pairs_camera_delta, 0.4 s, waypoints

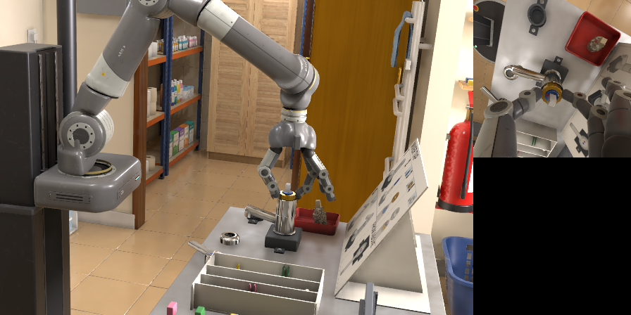R 125 80 1475, -5 96 28, 99 2 12, 35, tips 0 -30 175, 30 99 174, 0 27 177, -30 100 174. Camera 604, 6 -96 -27

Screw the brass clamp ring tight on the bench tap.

position x=-1 y=+0 z=-1 rotation rx=-0.8 ry=+2.7 rz=+1.1 grip=-16 thumb thumb_x=+0 thumb_y=+27 thumb_z=-10 index index_x=+0 index_y=-4 index_z=+3 middle middle_x=+0 middle_y=-40 middle_z=-19 ring ring_x=+0 ring_y=-5 ring_z=+3
